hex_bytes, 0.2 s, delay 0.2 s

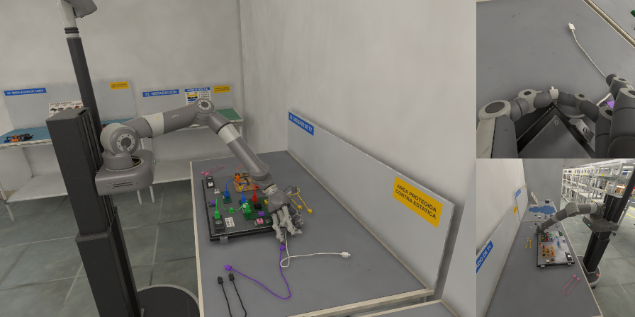R 199 721 1018, 49 68 -55, -56 -24 -79, 9, tips 0 -19 157, 30 95 176, 0 14 161, -30 96 176. Base. Camera 739, -2 36 93, 100 6 0

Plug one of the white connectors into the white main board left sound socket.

88580186A7FE7D77FFFFF8007F68108007F380780081E815800800800800800800
